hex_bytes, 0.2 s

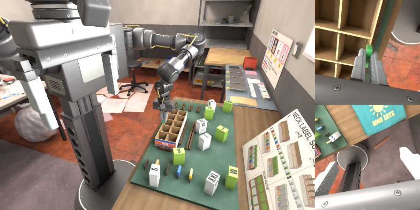R -118 135 241, 0 100 0, -53 0 -85, 110. L 30 565 787, 1 100 -1, -94 1 33, 8. Base. Camera 648, -1 51 86, 100 1 0

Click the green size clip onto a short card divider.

800800800800800800000800800800800800800FFF800800800
